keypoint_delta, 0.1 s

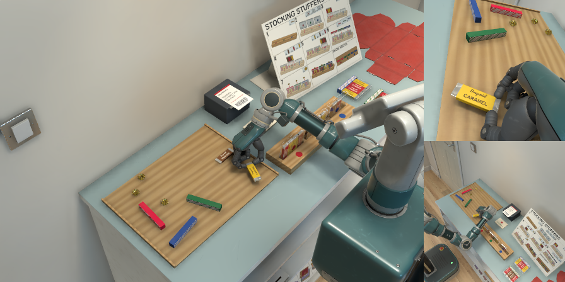R 96 1123 950, 12 94 -32, -94 0 -35, 9, tips 18 29 106, 18 63 108, 6 43 68, -9 40 61, -20 39 55. Base. Camera 1149, -1 73 69, 100 2 0

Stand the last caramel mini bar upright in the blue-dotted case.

R508443502492503504500503508t500502499i501495498m500500498r499501498l500501498 B500500500
